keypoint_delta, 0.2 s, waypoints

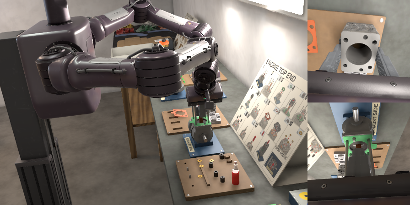R 114 499 1091, -5 88 46, -100 0 -10, 0. L 172 571 1400, 0 100 0, 100 0 9, 58. Base. Camera 630, -4 38 93, 99 11 0

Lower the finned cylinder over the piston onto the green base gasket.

R500500500500500500500500500 L500500500490500499510500501 B500500500
